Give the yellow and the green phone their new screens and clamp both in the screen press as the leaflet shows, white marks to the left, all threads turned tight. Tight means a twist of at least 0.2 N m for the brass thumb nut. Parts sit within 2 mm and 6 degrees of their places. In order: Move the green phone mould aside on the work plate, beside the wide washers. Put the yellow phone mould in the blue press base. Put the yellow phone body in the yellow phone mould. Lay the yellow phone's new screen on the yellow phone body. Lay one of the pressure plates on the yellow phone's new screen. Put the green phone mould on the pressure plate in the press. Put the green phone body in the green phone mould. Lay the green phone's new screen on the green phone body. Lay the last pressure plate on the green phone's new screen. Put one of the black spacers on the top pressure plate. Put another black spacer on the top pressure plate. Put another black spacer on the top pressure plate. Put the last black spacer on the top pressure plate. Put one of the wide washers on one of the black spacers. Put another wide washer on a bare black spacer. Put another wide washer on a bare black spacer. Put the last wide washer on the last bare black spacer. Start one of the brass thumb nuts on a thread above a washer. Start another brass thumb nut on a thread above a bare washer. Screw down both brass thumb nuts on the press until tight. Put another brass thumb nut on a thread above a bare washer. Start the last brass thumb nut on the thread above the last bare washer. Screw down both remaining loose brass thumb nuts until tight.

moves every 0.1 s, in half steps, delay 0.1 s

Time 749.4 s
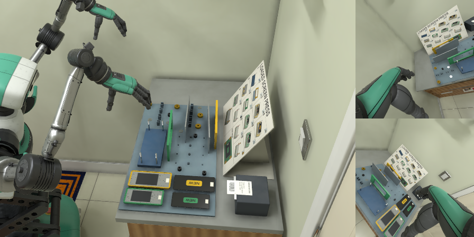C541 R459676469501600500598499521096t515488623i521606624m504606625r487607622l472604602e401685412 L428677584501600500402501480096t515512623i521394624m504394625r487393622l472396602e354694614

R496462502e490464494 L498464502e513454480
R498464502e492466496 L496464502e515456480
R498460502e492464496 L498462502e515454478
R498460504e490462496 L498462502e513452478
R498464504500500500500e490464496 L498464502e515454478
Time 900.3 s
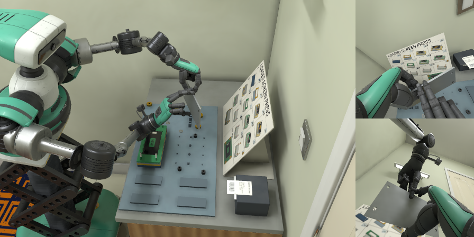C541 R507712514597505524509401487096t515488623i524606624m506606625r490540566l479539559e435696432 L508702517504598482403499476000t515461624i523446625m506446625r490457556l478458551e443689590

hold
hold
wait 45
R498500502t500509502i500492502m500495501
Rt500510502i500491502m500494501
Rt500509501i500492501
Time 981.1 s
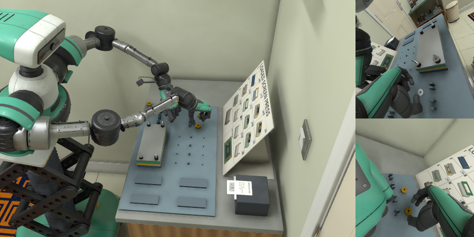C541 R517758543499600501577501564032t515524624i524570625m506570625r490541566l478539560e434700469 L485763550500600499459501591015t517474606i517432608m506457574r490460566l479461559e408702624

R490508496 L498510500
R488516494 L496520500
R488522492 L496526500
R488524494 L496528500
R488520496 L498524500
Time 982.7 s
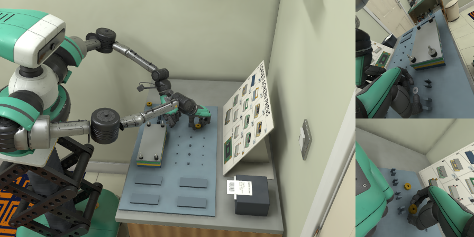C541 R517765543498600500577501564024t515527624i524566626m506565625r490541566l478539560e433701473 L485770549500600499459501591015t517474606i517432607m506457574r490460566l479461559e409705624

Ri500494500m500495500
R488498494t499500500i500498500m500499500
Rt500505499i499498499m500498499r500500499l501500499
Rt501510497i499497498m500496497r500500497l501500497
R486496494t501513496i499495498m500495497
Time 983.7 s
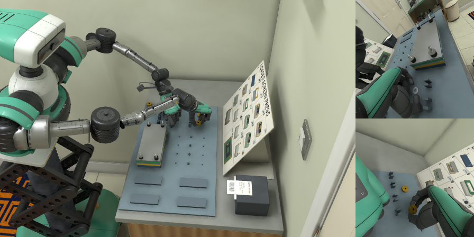C541 R517760543498600500577501564019t515529624i524562625m506562625r490540561l479539555e434699471 L485770549500600499459501591015t517474606i517432608m506457574r490460566l479461559e409705624

R488488494
Ri499495499r500501497l500501498
hold
Lt500497500i500502501
Lt500495500i500505500
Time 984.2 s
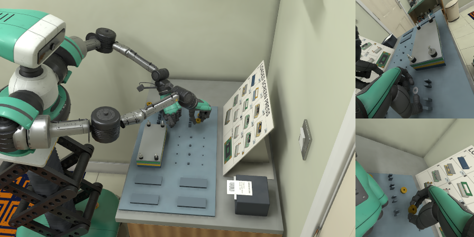C541 R517757543498600500577501564019t515529624i524563625m506562625r490541557l479540552e435697470 L485770549500600499459501591015t517474606i517432608m506457574r490460566l479461559e409705624

Rr499501499l500501499
Li501505500
Li500505500
Lt500499500
Lt500498500i500505500
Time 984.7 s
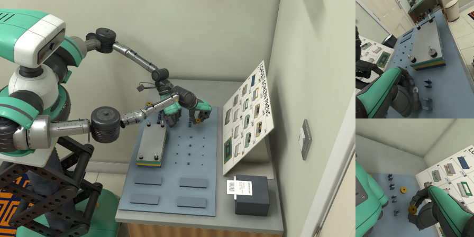C541 R517757543498600500577501564019t515529624i524563625m506562625r490542556l478541551e435697470 L485770549500600499459501591007t517469606i518437608m506457574r490460566l479461559e409705623

R490498496500500498500 Lt500497500i500505500
Lt500497500
R488498496 Lt500501500i500501500
R488496492 Lt501498498i501503498m500500499r500500499l500500499
R483494476 Lt501497498i501504498m500500497r500500497l500500497
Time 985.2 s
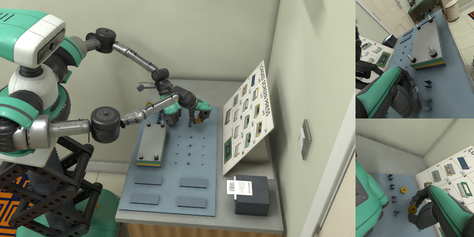C541 R517757543499600500577501564019t515529624i524563625m506562625r490542556l478541551e435697470 L485770549500600499459501591004t517468607i518440608m506457574r490460566l479461559e409705624

R473492455 Ll501500497
R462488427e513490398 Lm500500497r500500497
R454486409e507484384 Lm500500497r500500497l501499498
R449484401e493488382 Lm500500497l500500498
R447484399e483494390 L496502500m500500497r500500497l500500498
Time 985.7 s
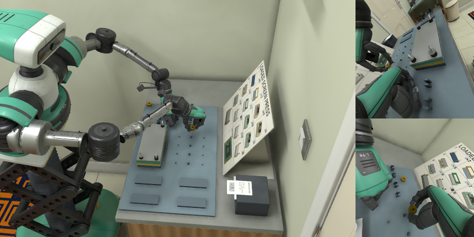C541 R509755526500600500577500564019t515529624i524563625m506562625r490542556l478541551e438694447 L485770550500600499459501591004t518468606i518440608m506457569r490460562l479460555e409705624

R447482397500500502500e475492397 L496490500m500500497r500500497l500500498
R447486397e467494403 L496474498
R447486397e462496409 L496442486
R449484397e454496413 L493416472m500499498r500499499l500499499
R449486397e448496419 L491412450
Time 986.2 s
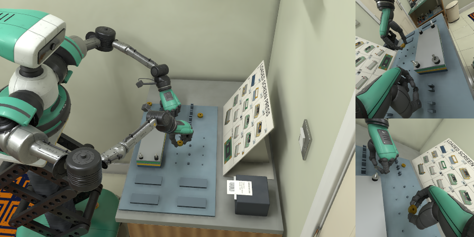C541 R495750497500600501577500564019t515529624i524563625m506562625r490542556l478541551e426689411 L484759547500600499459501591004t518468607i518440608m507456565r490460558l479460553e409702624

R447486397e440496422 L488422428
R447488397e436498430 L486438410r500498499
R449486397e430498434 L483452400
R449486397e428498442 L481466392t499498499i500503499m500500501
R447488395e425500448 L481480390m500500502r500500501l500500501
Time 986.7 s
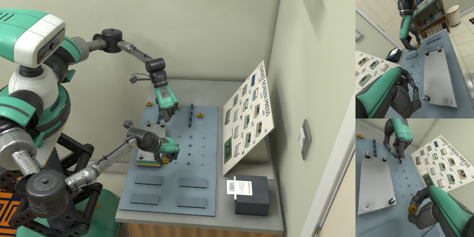C541 R483746473500600501577499564019t515529624i524563625m506562625r490542556l478541551e410688393 L481744526500600499459501591005t518468607i518440608m507456564r490457557l478459552e418702618

R449488395e417500452 L481490388m500500503r500501502l501500502
R449488395e421500464 L481498386
R449490397 L481508388r500501502
R449494399500500502500 L483518394
R458498415 L486526416
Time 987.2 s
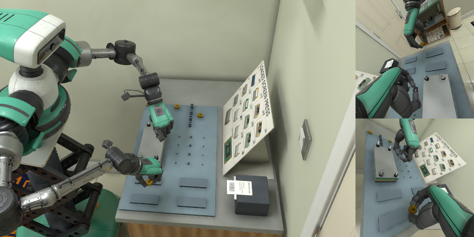C541 R470743446500600500577500564019t515529624i524563625m506562625r490542556l478541551e384687380 L477743496500600500459500591005t517468607i518440608m507456567r490459560l479459554e434706600

R468500437 L488528442i501504498
R481502466 L493522472t501496498i501505498r499499499
L496510492t501497498m500500499l500500499
Lt500498499i500504499
Lm500501500l500501500
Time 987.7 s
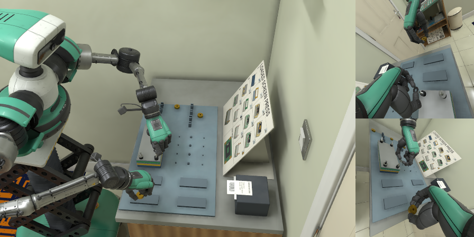C541 R465743434499600501577500564019t515529624i524563625m506562625r490542556l478541551e371687378 L475747486500600500459500591005t518468607i518440608m507456566r490458559l479459554e439710589

Li501503498r500501501
Lm500500501l500500501
hold
hold
L498506502
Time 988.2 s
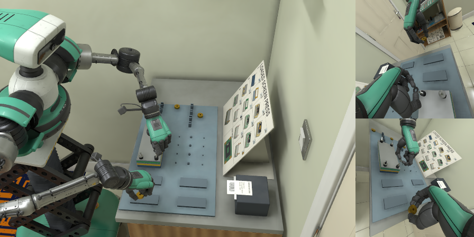C541 R465743434499600501577500564019t515529624i524563625m506562625r490542556l478541551e371687378 L475747486500600499459501591004t517468607i519440608m507456567r490459560l478460554e439710589

Rt500512497m500495499r500501499l500501500 L496512502
L496516502
L496518500
L498518500
L498518500
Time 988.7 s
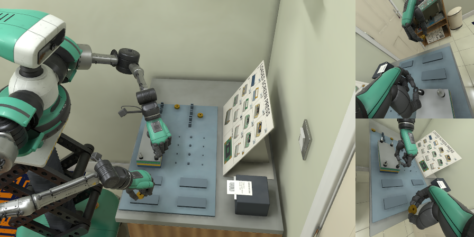C541 R465743434499600500577500564019t515530624i524563625m506563626r490543556l478542551e371687378 L475751486500600499459501591005t517468607i519440608m507456567r490459560l478460555e438712589

L496520500
L496522500e502504492
L496518500
L498514502
hold
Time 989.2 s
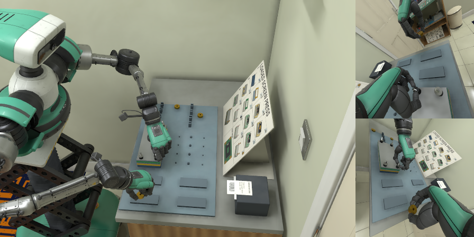C541 R465743434499600500577500564019t514530624i524563625m506563626r490543556l478542551e371687378 L475755486500600499459501591004t517468607i519440608m507456567r490459560l478460555e438712590

hold
hold
Rt502511497m500493497
hold
hold
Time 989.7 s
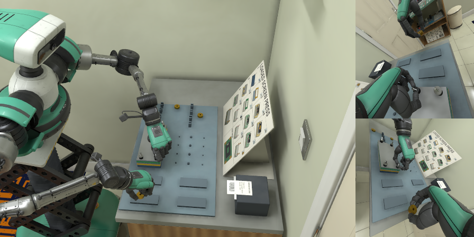C541 R465743434499600501577500564019t515530624i524563625m506563626r490543556l478542551e371687378 L475756486500600499459501591004t517468607i519440608m507456567r490459560l478460555e438713590

hold
R496500508500486500500 Lt500499499i500502499
R494498518500468500500 Lt501500500i500501500
R495496538500450500500 Lt500501500i500499500
R494496556500438500500 Lt500502500i500498500
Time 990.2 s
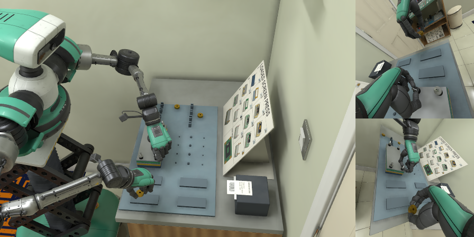C541 R465743437499600500566500575019t516530624i524563625m507563626r490543556l478542551e373688378 L475756486500600499459501591005t518468607i518440608m507456567r490459560l478460555e438713590

R490496572500432500500 L498492500t500503500i500497500
R490494578502430500500e599500529 L496482502t499507500i499492500m500500503r500500502l500500502
R490492582502428500500e601498535 L494468516t499505500m500501505r500501503
R490492584500430500500 L491464534m500501505r500502503
R488496586500430500500 L488472558m500500504r500501503l500500502
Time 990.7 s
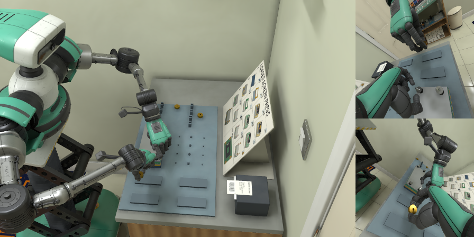C541 R463741457499600500508500600019t516530624i524563625m507563626r490543556l478542551e391687382 L475751488500600499459501591015t517475607i518432608m507457571r490460563l478460556e438711591

R488496586500430500500 L484482580
R490496586500430500500 L482490593
R490498582500430500500e598504585 L482494591r500499501l501500501
R490502574502430500500e588504592 L486498574
R492504564502434500500e576506592 L489502554r500500501l501501501
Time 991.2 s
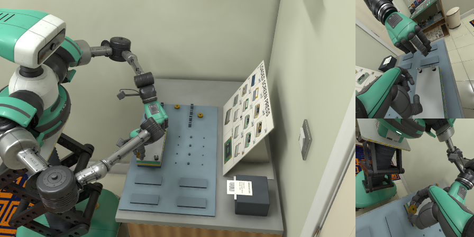C541 R461740479499600500446500584019t516530624i524563625m507563626r490543556l478542551e416689398 L472747509501600499459501591016t517475607i517432608m507456574r490460565l478460558e428707608

R493506546500446500500 L493502528
R495508528500460500500 L496502510
R496506512500480500500 Ll500501501
R496502502500494498500
hold
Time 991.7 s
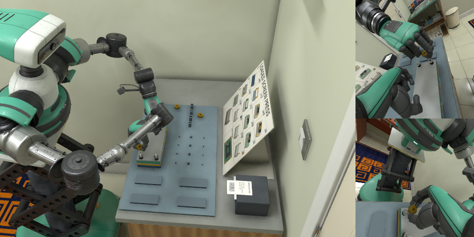C541 R460741488499600500419499558019t516530624i524563625m507563626r490543556l478542551e427690413 L471747514500600499459501591016t517475607i517432608m507456574r490460566l479461559e423705614

hold
hold
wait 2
Lt501500501i499499502m500500501
Lt501505508i499492510m499499512
Lt501519516i501478517m498490532
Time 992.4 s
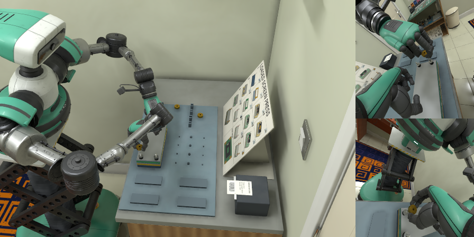C541 R460741488500600500419499558019t516530624i524563625m507563626r490543556l478542551e427689413 L471747514500600499459501591018t517476609i517429612m506457577r490460566l478461560e423705614

Lt499530515i503469513m499461546
Lt500529508i504472504m501441537
Lt499520501i506486500m502455519
Lt498509499i505495499m501472503
Lt498504499i503499500m500489499
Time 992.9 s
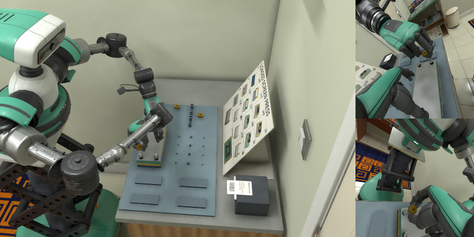C541 R460741488500600500419499559019t516530624i524563625m507563626r490543556l478542551e427689413 L471747514500600499459501591096t517510624i522395624m506402626r490460566l478461560e423705614

Lm500494499
hold
R498504500
R498508502
R496516502
R496522504
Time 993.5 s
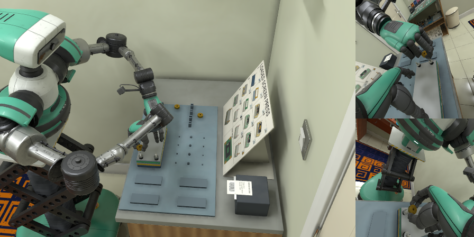C541 R460742488500600500419499559019t516530624i524563625m507563626r490543556l478542551e427690413 L471747514500600499459501591096t515512623i524394624m506394625r490460566l478461560e423705614

R496522502
R496520502
R496518500
R496518500
R496518500
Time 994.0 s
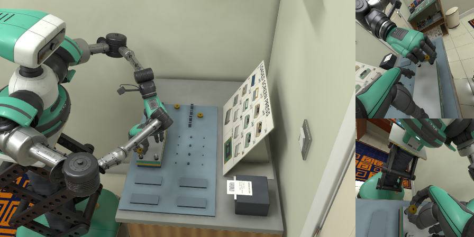C541 R460747489500600500419499559019t516530624i524563625m507563626r490543556l478542551e427692413 L471747514500600499459501591096t515512623i524394624m506394625r490460566l478461560e423705614

R498516500
R498510500
hold
hold
hold
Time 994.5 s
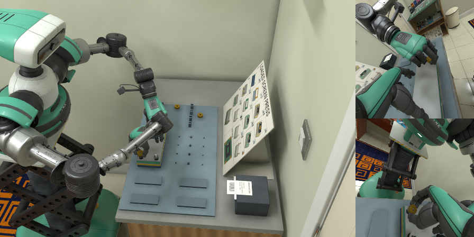C541 R460750489500600500419499559019t516530624i524563626m507563626r490543556l478542551e427694413 L471747514500600499459501591096t515512623i524394624m506394625r490460566l478461560e423705614

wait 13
Rt500511497m499494497
hold
hold
hold
hold
hold
hold
hold
hold
hold
L494488518500498500500t500490501i500509501m500506500
L491478540500496500500t500485501i500514501m500511500
L486478570500494500500t500485501i500514501m500513500
L483488595500492500500t500487500i500512500m500513500
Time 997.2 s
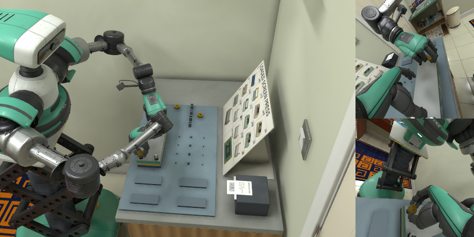C541 R460750489500600500419499559019t515530624i524563626m506563625r490543556l478542551e427694413 L470744520500600499458501591082t515501624i524405625m506402625r490460566l478461560e420703616

L481500609500492500500t500487500i500512500m500512500
L481510613500492500500t500486500i500512500m500512500
L481518613500492502500t500488500i500512500m500512500
L481524611500492502500t500490500i500511500m500512500
L481528611500492500500t500497500i500505500m500510500
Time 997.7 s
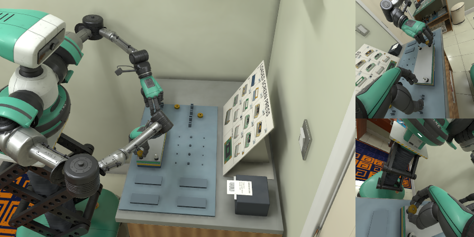C541 R460750489500600500419499559019t515530624i524563626m506563625r490543556l478542551e427694413 L466746551500600499450501587041t515481624i524426625m506423625r490460566l478461560e392689632

L481532611500492500500t500498500i500504500m500505500
L481538607500490500500t500501500i500501500m500500501
L483544600500490500500t500497500i500503500m500501500r500500499l500500499e470486501
L484542578500494500500t500499500i500501500r500499500l501500500e488502500
Rt499511497m500494498 L489536552t500497500i500502500
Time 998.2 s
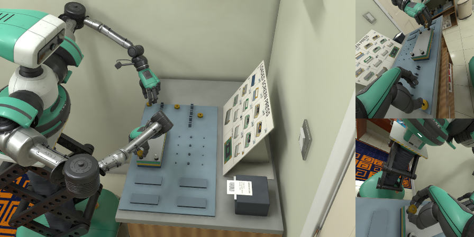C541 R460750489500600500419499559019t515530624i524563626m506563625r490543556l478542551e427694413 L462756577501600498443502582033t515478624i524430625m506429625r490460566l479461559e375678633

L493522526t500499500i500499500
L494510508
L498502502i500499500
hold
hold
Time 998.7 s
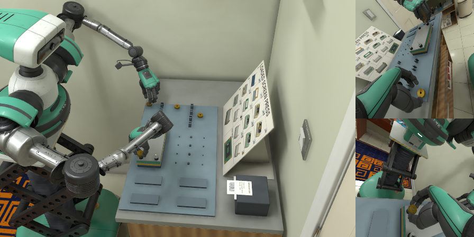C541 R460750489500600500419499559019t515530624i524563626m506563625r490543556l478542551e427694413 L462758581501600498443502582033t516477624i524429625m506429625r490459566l479461560e375678633

hold
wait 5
L496506502
L496512502
L496520502
L496524500
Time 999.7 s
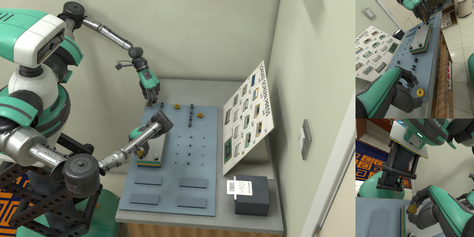C541 R460750489500600500419499559019t515530624i524563626m506563625r490543556l478542551e427694413 L462760581501600499443502582033t516477624i524429625m506429625r490459566l479461560e375678634

L496526500
L496524502
L496518502
L498510502
L498506500
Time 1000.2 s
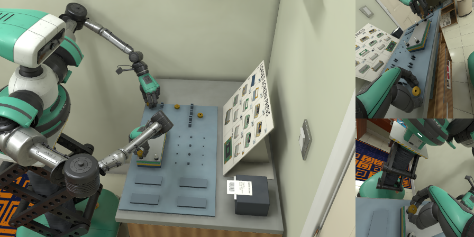C541 R460750489500600500419499559019t515530624i524563626m506563625r490543556l478542551e427694413 L461765581501600498443502582033t516477624i524429625m506429625r490459566l479461560e377680634

hold
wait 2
Lt500495500i500505500m500505500
L496502502502500500500
Lt499500500m500505500
Li500507499m500505500
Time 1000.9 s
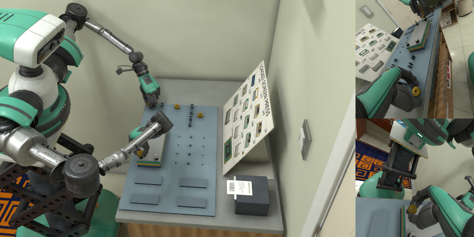C541 R460750489500600500419499559019t515530624i524563626m506563625r490543556l478542551e427694413 L461765581501600499443501582029t515477625i524431626m506433625r490459566l479461560e377680634

Lm500505500
L496504502500500500500i500506500m500505500
Li500505500m500505500
Li500505500m500505500
L496504504i500507500m500505500
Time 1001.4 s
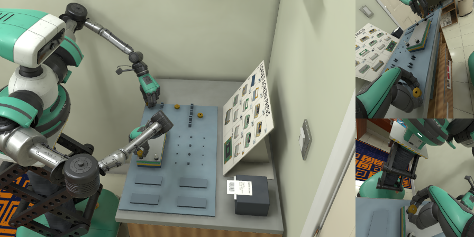C541 R460750489500600500419499559019t515530624i524563626m506563625r490543556l478542551e427694413 L462765580501600499443502582023t515477625i524437626m506441626r490459566l479461560e377680634

L496502504m500500499
L496496502500498500500i499509499m500499499
L498486500500490500500i499510499
L504474488502472500500t501495499i499503499m500501500
L505470476502456502500t501489498i499503498m500503499r500500499l500500499
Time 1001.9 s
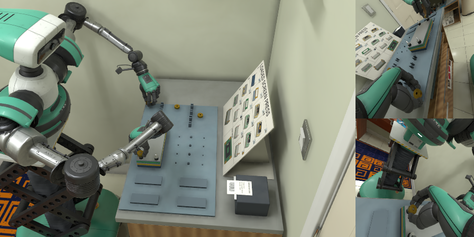C541 R460750489500600500419499559019t515530624i524563626m506563625r490543556l478542551e427694413 L462763580501600499438501579021t514479625i524444627m506441625r490459566l479461560e377679634

L509472466500448500500t502485497i499504497m500505498r500500497l500500497
L513474460498446500500t501485497i499506497m500506498
L517474454500444500500i499507498r500500497l501500497
L521474445500438500500i498507498r500500497l501499497
L522472439500432498500t501487497
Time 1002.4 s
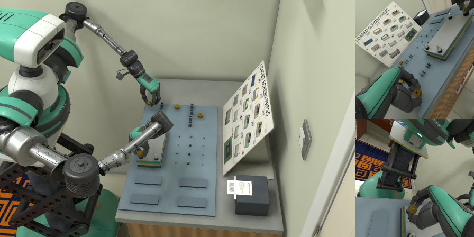C541 R460750489500600500419499559019t515530624i524563626m506563625r490543556l478542551e427694413 L465756570499600500409499541018t515476624i525443626m507441625r490460563l479461556e378679634

L524470437500430498500r500500497l500500498
L524470437500432500500r500500497l500500498
L522472437500432500500
L522474435502432500500r500499497l500499498e646586422
L522476435502432502500
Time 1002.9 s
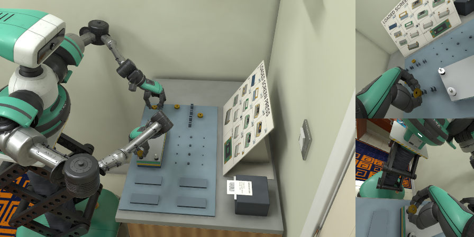C541 R460750489500600500419500559019t515530624i524563626m506563625r490543556l478542551e427694413 L472748553500600499402500480018t515476624i524443626m507441625r490460559l479460553e402697628

L518480439502438502500
L513484448502446502500
L511488454502452502500m499506497r499499499l500499499e584490418
L511492456500450502500e584424428
Re508498516 L513490458500442502500e580388424
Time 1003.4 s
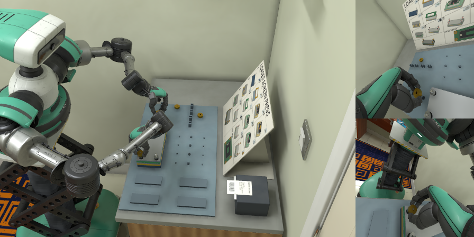C541 R460750489500600500419500559019t515530624i524563626m506563625r490543556l478542551e427694413 L477743539499600499425499434018t515476624i524443626m506442625r490458557l478459551e429707606

L511492468500444500500e560406422
L507494480500454500500e536438439
L502498490500470500500e521470459
Le511488478
L498502500t501489498i499506498m500505498r500499499
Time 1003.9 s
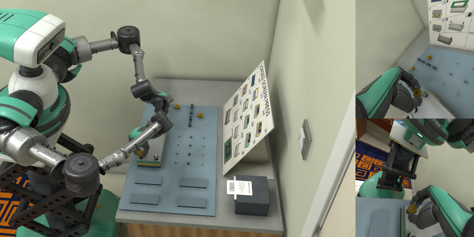C541 R460750489500600500419499559019t515530624i524563626m506563626r490543556l478542551e427693413 L479742533499600500456500410018t515476624i524443626m506442625r490458556l478459551e442687592

Lt501491498i499505498m500504498
Lr500499500
Lt500491498
hold
Rt501510497i499493498
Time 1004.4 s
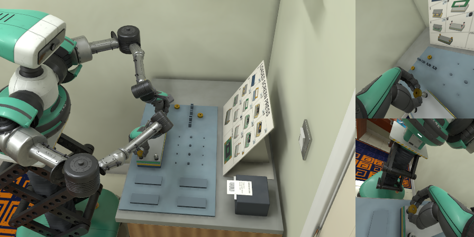C541 R460750489500600500419499559019t515530624i524563626m506563626r490543556l478542551e428693413 L479742533499600500456499410018t515476624i524443626m506442625r490457556l478459551e442686591

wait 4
L496502498
hold
hold
hold
L498506500504500504500
